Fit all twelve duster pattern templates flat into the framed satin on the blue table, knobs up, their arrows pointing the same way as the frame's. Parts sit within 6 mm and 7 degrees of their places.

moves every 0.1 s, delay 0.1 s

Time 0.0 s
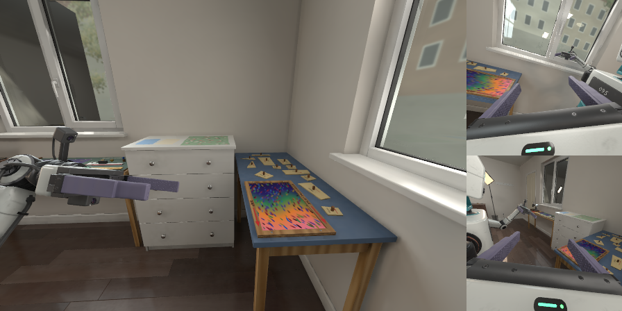C517 R592529277416513552553508584128e623546177 L468541316599510496501458409128e391583263 E496517

hold
R500498500 L500498500
R500494500e500494500 L500494500e500494500
R500488500e500487500 L500488500e500488500
R500483500e500483500 L500483500e500483500
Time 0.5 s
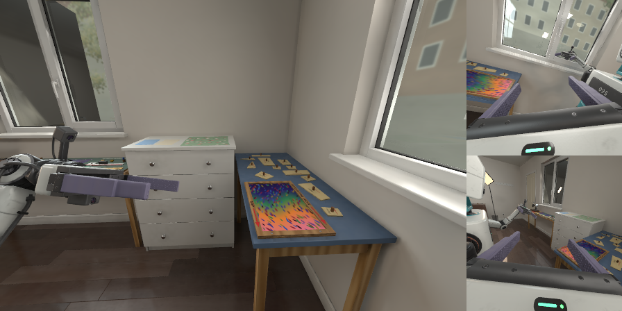C517 R592529277416513552553508584128e623547177 L468540316599510496501458409128e391584263 E496517

R500479500e500481501 L500478500e500479501
R500475500e501479501 L500475500e500477502
R500477500e500479501 L500478500e500479501
R500480500e500481500 L500481500e500481500
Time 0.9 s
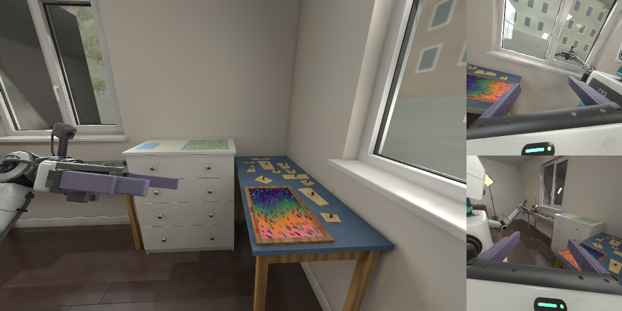C517 R592527277416514552553508584128e624545177 L468539316599510496501458409128e391582263 E496517

R500481500e500481500 L500481500e500481500
R500482500e500481500 L500481500e500481500
R500483500e500482500 L500482500e500482499
R500481500e500481500 L500482500e500481499
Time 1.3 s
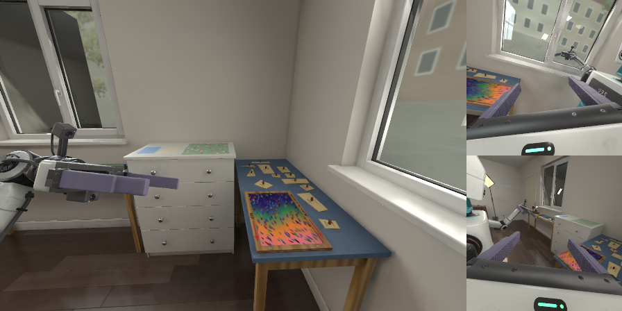C517 R592528277416514552553508584128e624546177 L468539316599510496501458409128e391582263 E496517

R500479500e500479500 L500480500e500480500
R500479500e500480500 L500479500e500480500
R500480500e500480500 L500480500e500480500
R500481500e500480500 L500481500e500480500
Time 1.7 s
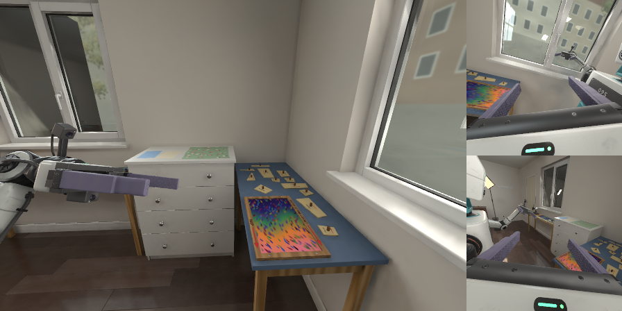C517 R592527277416514552553508584128e624546177 L468539316599510496501458409128e391582263 E496517

R500481500e500480500 L500481500e500480500
R500481500e500480500 L500481500e500480500
R500480500e500480500 L500480500e500480500
R500480500e500480500 L500480500e500480500
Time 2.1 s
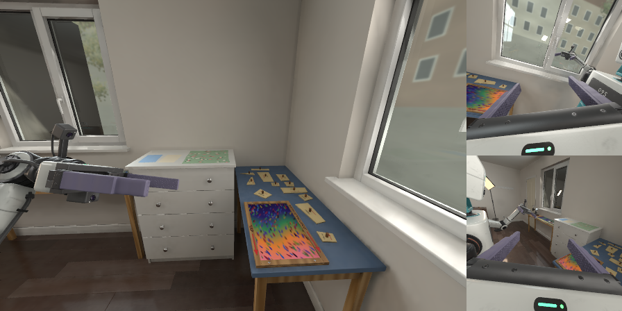C517 R592528277416514552553508584128e624546177 L468539316599510496501458409128e391582263 E496517

R500483500e500481499 L500482500e500481499
R500488500e499483498 L500488500e500485497
R500494500 L500495500
hold
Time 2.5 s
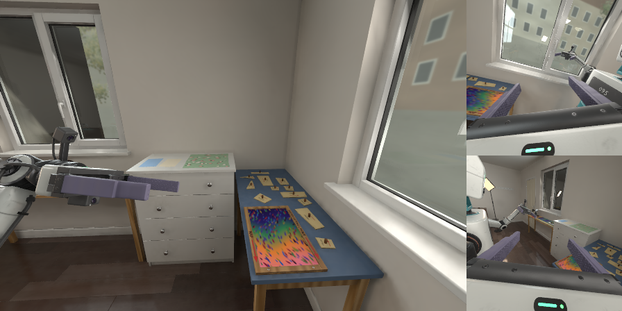C517 R592530277416513552553508584128e623547177 L468541316599510496501458409128e391584263 E496517

hold
hold
hold
hold
B503500504
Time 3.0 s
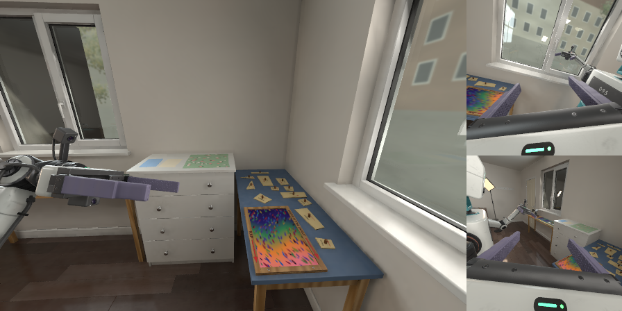C517 R592529277416513552553508584128e623546177 L468541316599510496501458409128e391583263 E496517

B510500515
B520500528
L498501503 B529501540
R499500503 B537502551
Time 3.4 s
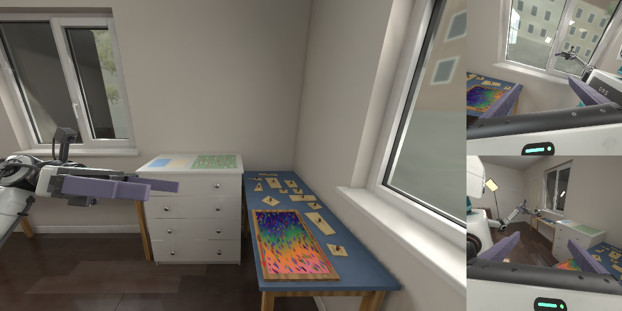C517 R592529277416513552553508584128e623546177 L467541316599510497501458409128e390583263 E496517

R498500502 L498500501 B543503560
B548503567
L499500500 B551503572
B552503574
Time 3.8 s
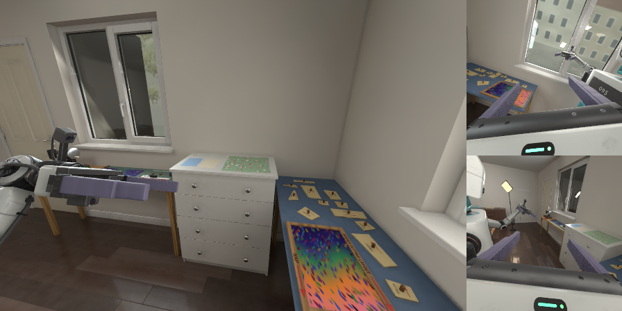C517 R592529278416513552553508584128e623546177 L467541316599510497501458409128e390583262 E496517

B552504574
B550504571
B546503566
B541502558
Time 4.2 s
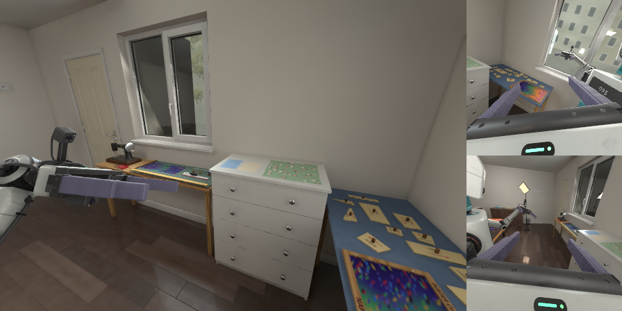C518 R592529277415514552553508584128e624546176 L467541316599510497501458409128e391583262 E496517

B535502549
B527501539
B518501527
L502499499 B509500513
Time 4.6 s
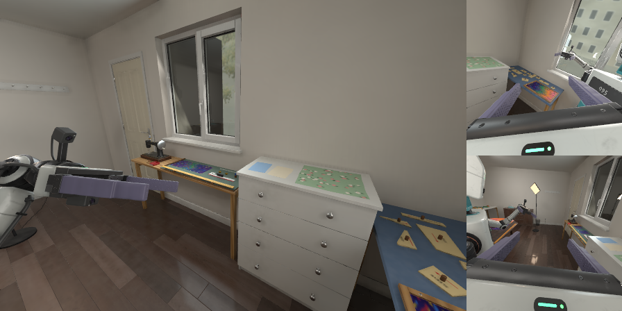C518 R592529277415514552553508584128e624546176 L467541316599510496501458409128e391583262 E496517

R502499497 B504500501
B506500495
B513500491
B521499487
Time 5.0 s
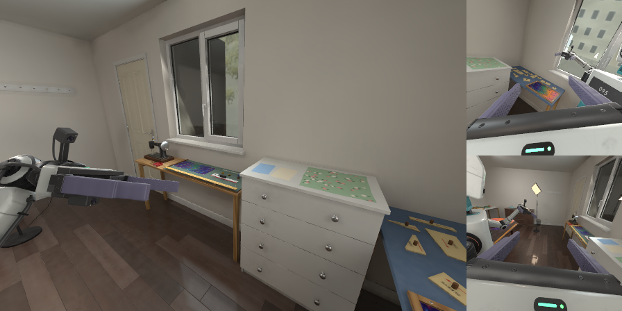C517 R592529277416513552553508584128e624546177 L468540316599510496501458409128e391583262 E496517

B527499482
B533499478
L501500500 B539499474
B545499471
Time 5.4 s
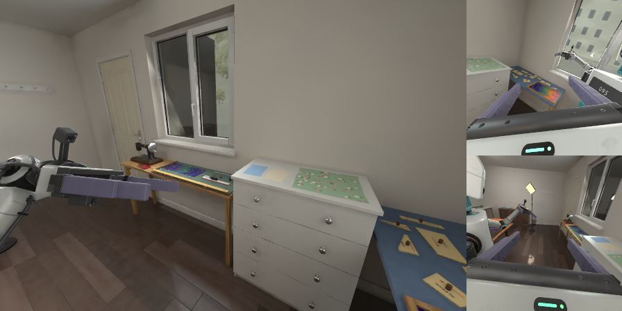C517 R592529277416513552553508584128e623546177 L468540316599510496501458409128e391583263 E496517

R500501501 B550499468
B554499465
B558498461
B562497459
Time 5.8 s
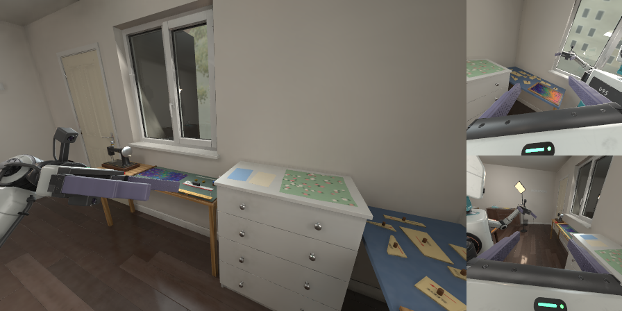C517 R592529277416513552553508584128e624546177 L468541316599510496501458409128e391583263 E496517

B565497457
B567497456
R501500500 B569497454
B571497453
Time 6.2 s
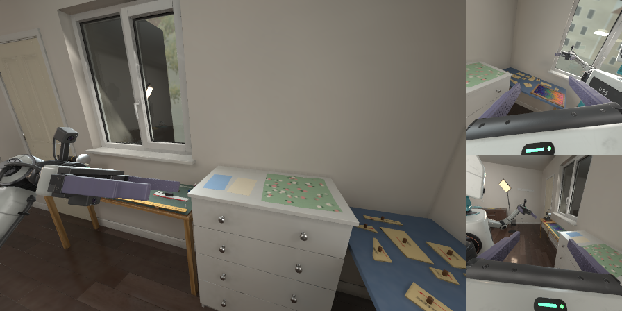C517 R593529277416514552553508584128e624546177 L468541316599510496501458409128e391583263 E496517

B571497453
B571497453
B571497453
B570497454
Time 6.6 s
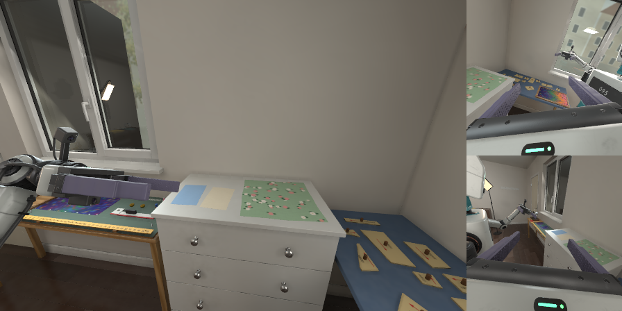C517 R593529277416514552553508584128e624546175 L468541316599510496501458409128e390583257 E496517

B567497456
B564498457
B562498459
B559498461
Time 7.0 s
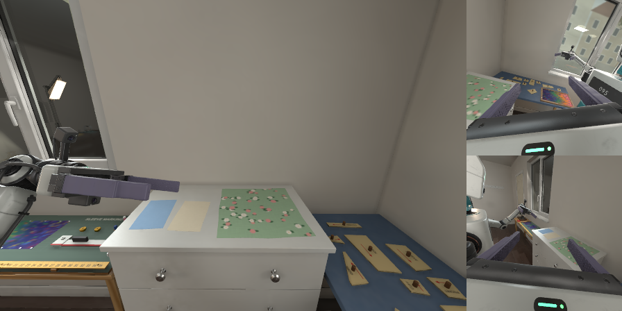C517 R593529277416514552553508584128e624546175 L468541316599510496501458409128e390583258 E496517

B554498464
B549498467
B544499471
B539499475
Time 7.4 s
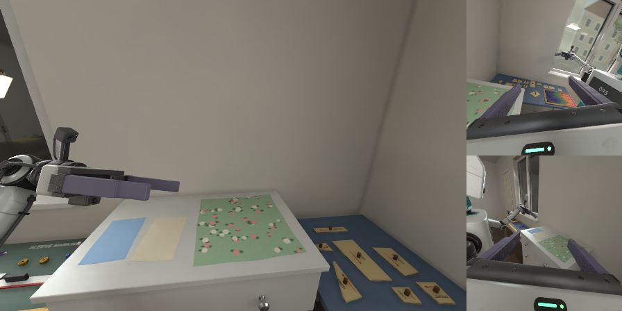C517 R593529277416513552553508584128e623546176 L468541316599510496501458409128e391583263 E496517

R499500500 B533499478
B527500482
B520500486
R499499499 L499499499 B514500491
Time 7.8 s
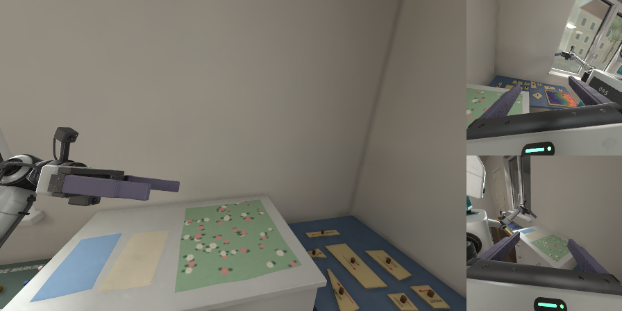C518 R592529277416514552553508584128e623546176 L468541316599510496501458409128e391583262 E496517

B507500495
B502500498
B500500495
B501500489
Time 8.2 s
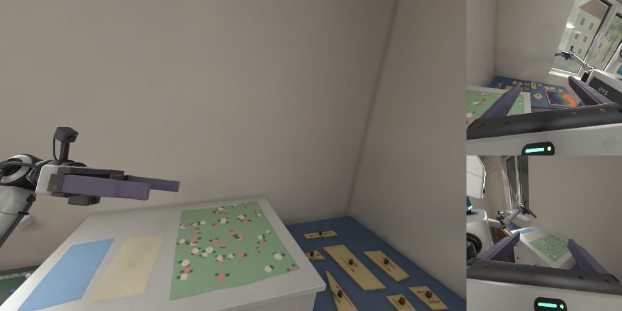C517 R592529277416513552553508584128e624546177 L468540316599510496501458409128e391583263 E496517

B502500483
B503500478
B504500472
B504500466
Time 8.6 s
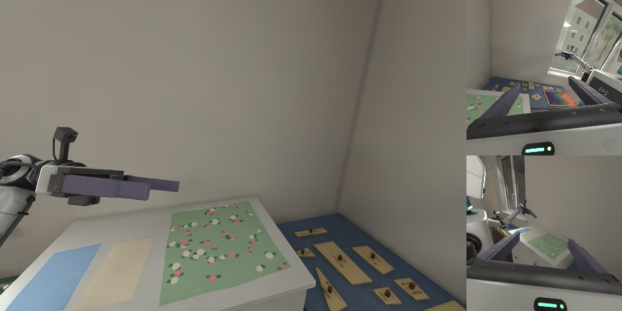C517 R592529277416513552553508584128e623546177 L468540316599510496501458409128e391583263 E496517

R501500500 B504500461
L501500500 B505500456
B506500451
B506499447
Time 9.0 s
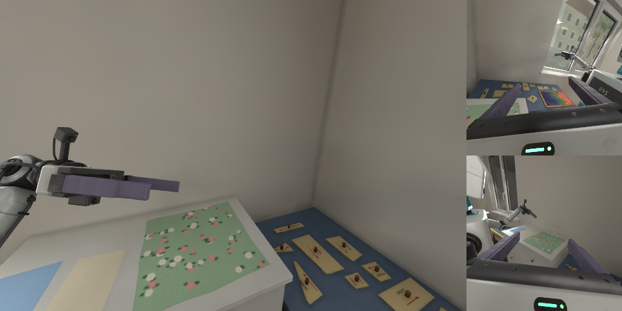C517 R593529277416513552553508584128e624546179 L468540316599510496501458409128e390583260 E496517

B506499443
B507500439
R500500499 B508500434
B508500431
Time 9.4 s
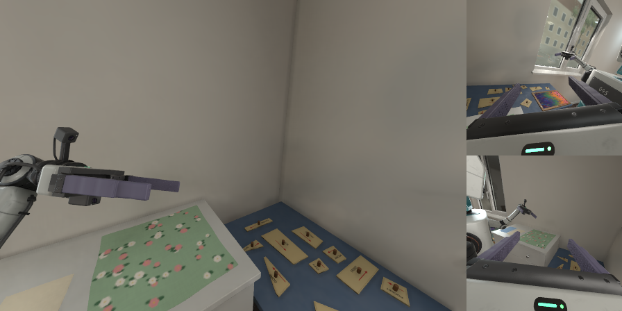C517 R593529277416513552553508584128e623546176 L468540316599510496501458409128e391583263 E496517

B508499428
L501500500 B508499425
B509499423
L500500500500500500500 B509500421
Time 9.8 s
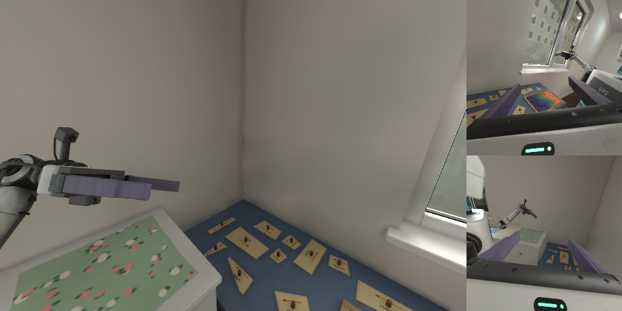C517 R593529277416513552553508584128e623546176 L468541316599510496501458409128e391583263 E496517

R500500500 B509500419
B509499417
B509499416
B509499416
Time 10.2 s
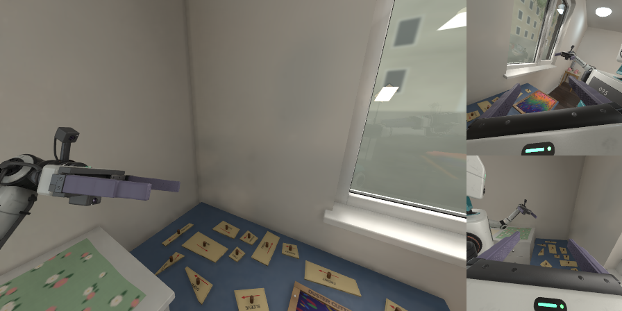C517 R593529277416513552553508584128e624546180 L468541316599510496500458409128e389583259 E496517

L500500500 B510499416
B510499417
B509499417
B509499418
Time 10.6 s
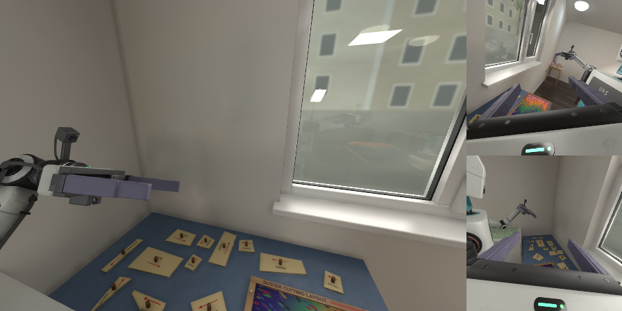C517 R593529277416514552553508584128e623546176 L468541316599510496500458409128e391583263 E496517

B509500419
B509500421
B508499424
B508499426
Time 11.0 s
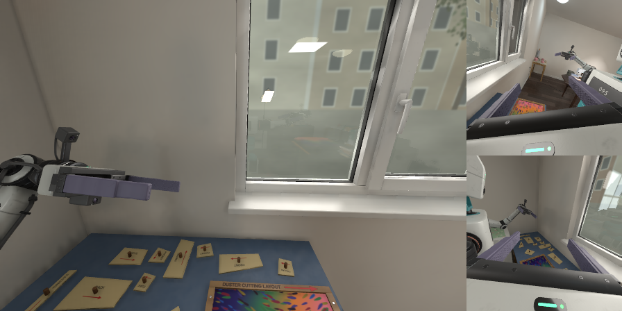C517 R593529277416514552553508584128e624546179 L468541316599510496500458409128e390583259 E496517

B508500429
B508500432
B507499436
B507499440
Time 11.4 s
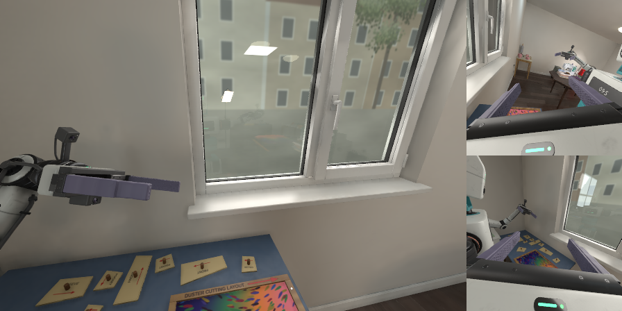C517 R593529277416514552553508584128e623546176 L468541316599510496500458409128e391583263 E496517

B506500444
L499500500 B506500448
R499500500 B505500453
B505500458
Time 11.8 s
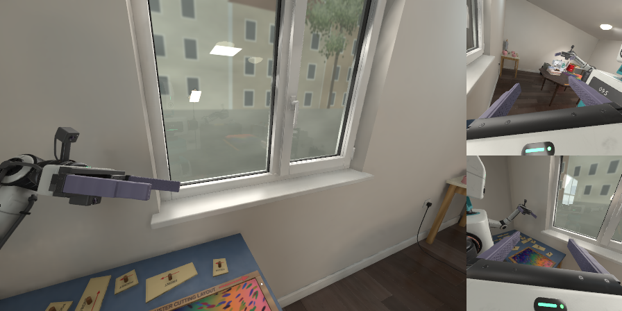C517 R593529277416513552553508584128e623546176 L468541316599510496500458409128e391583263 E496517

B504500464
R499500501 B503500469
L499500499 B503500474
B503500479
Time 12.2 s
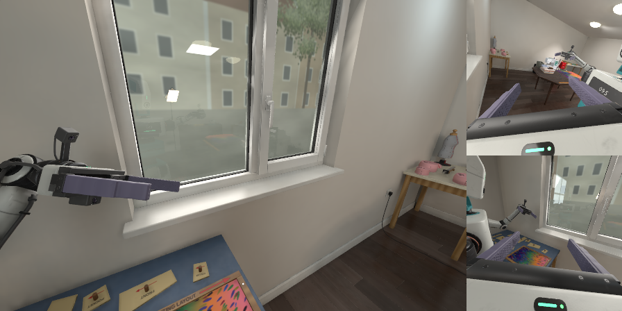C517 R593529277416513552553508584128e623546177 L468541316599510496501458409128e391583263 E496517

B502500485
L499500501 B501500491
L499500500
hold
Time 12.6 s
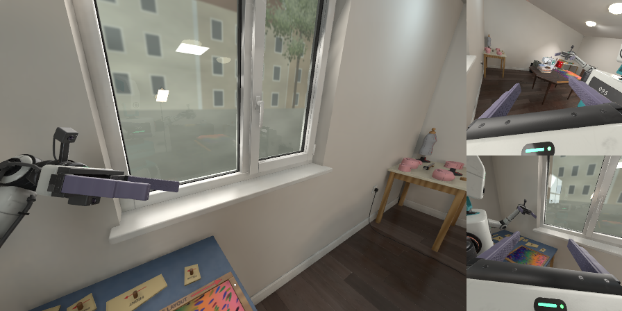C517 R592529277416513552553508584128e623546177 L468541316599510496501458409128e391583263 E496517

hold
hold
hold
E509508
E532531
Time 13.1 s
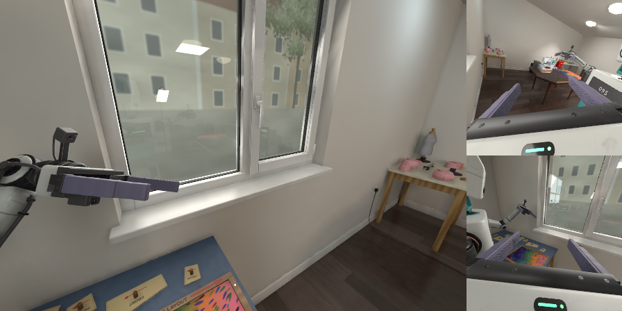C517 R593529277416513552553508584128e623546176 L468541316599510496501458409128e391583263 E496517

E564562
E589587
E598594
E585581
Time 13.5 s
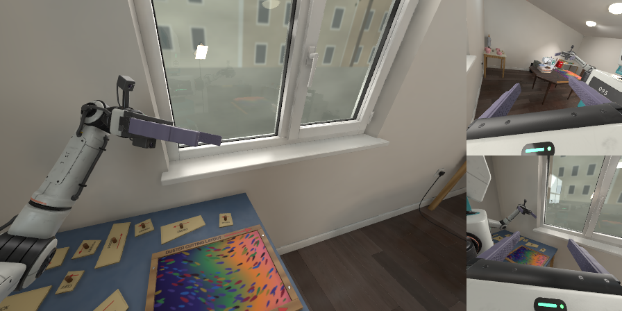C536 R605521245437513577578508562128e602538140 L500532322593510464471458414128e410575297 E515536

E555552
hold
hold
hold
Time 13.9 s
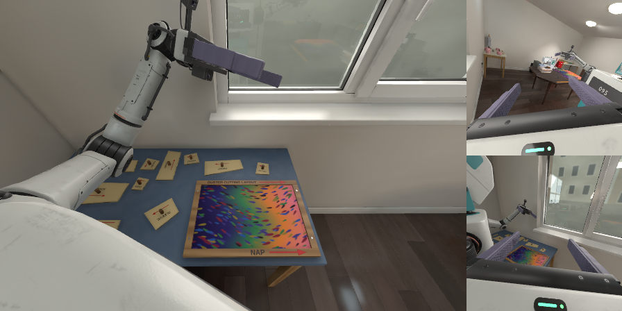C546 R607516227452513587588508547128e584533124 L518527323584510447456458421128e425570314 E526546

hold
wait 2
L495507503500498502500
L489515507500495505500
L481524512501492509500
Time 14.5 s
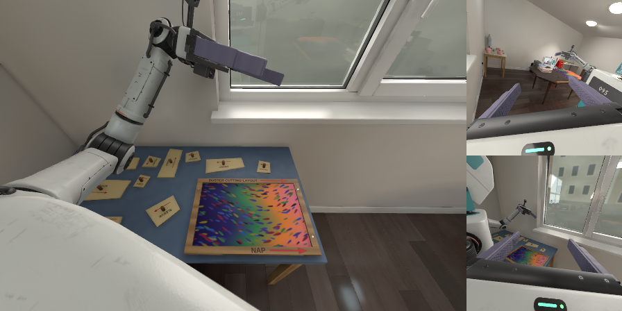C546 R607516226453513587588508546128e584533124 L517529323585512449458457420128e422570314 E526546

L475532516501491511500
L471538519501489513500
L469540519501488514500
L468540519501488514500
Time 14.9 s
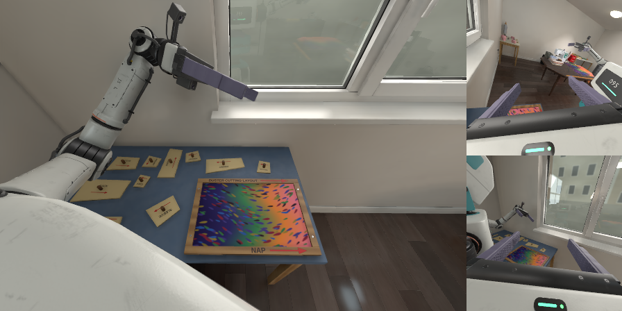C546 R607516226453513587588508546128e584533124 L506544331589528463479452415128e407569307 E526546

L468540520501488514500
L468540520502488515500
L467540520502488515500
L467539520501488514500
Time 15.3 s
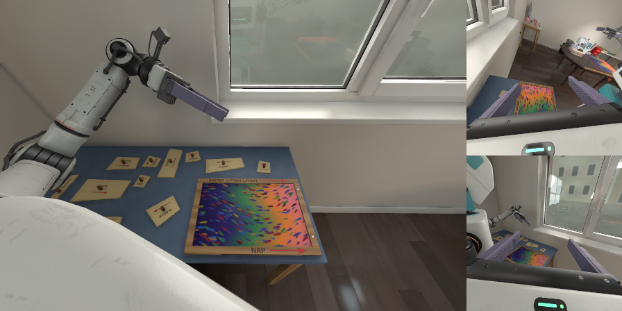C546 R607516226453513587588508546128e584533124 L491562339586547480506453412128e393565298 E526546

L467539519501488514460
L467540519501488514460
L466540519501488514460e484489486
L466539520501488514500
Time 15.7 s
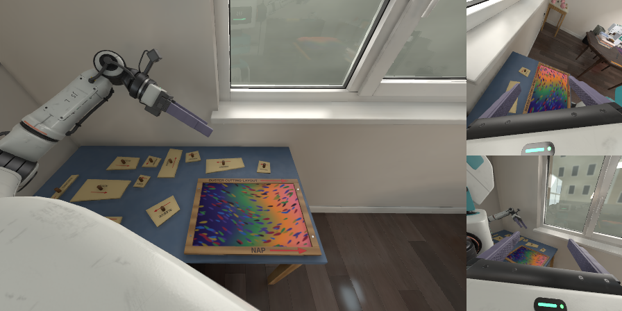C546 R607516226453513587588508546128e584533124 L477579348576565496532457415128e384559291 E526546

L466539520502488515460
L465539519502488515460
L465539518501488514460
L464539519501487514473
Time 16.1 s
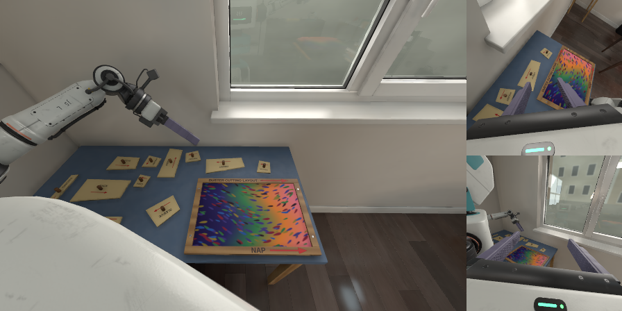C546 R607516226453513587588508546128e584533124 L461597356560579510555469422049e380554287 E526546

L464539519501487514500
L464538518501488515500
L464537518502488515500
L464537518502488514500
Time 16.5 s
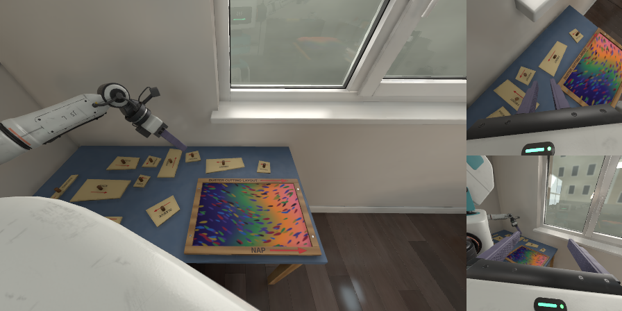C546 R607516226453513587588508546128e584533124 L445614365539590521574483434032e379553287 E526546

L465536517501488513500
L470531515501490511500
L476525512501494507500
L484517508501497504500
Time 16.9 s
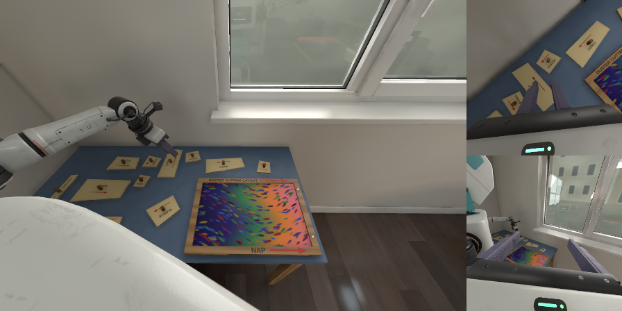C546 R607516226453514587588508546128e584533124 L431628372519595527585498447032e382559288 E526546

L490510505
L495505503500500500500
L498503501
hold
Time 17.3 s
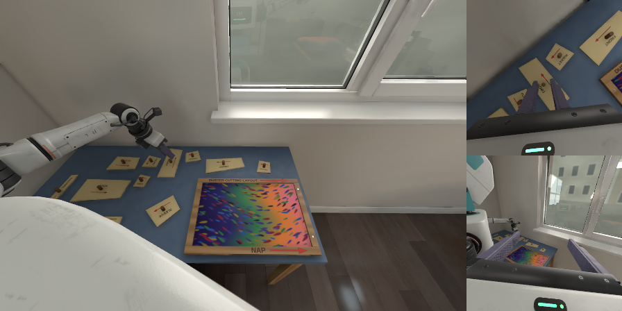C546 R607516226453513587588508546128e584533124 L427632374517595527585500448032e382560289 E526546

hold
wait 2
L499500500
hold
hold
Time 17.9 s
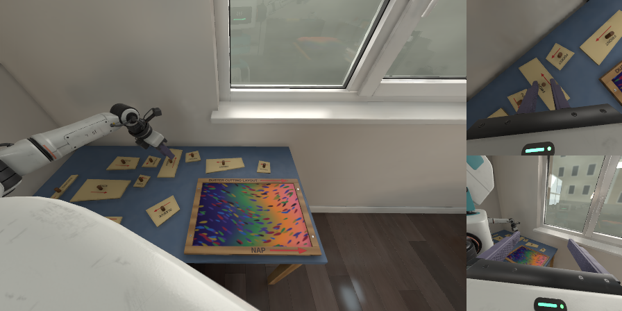C546 R607516226453513587588508546128e584533124 L427633374517595527585500448032e382560289 E526546

hold
L500509501
L500518501
L501520500
L501517500
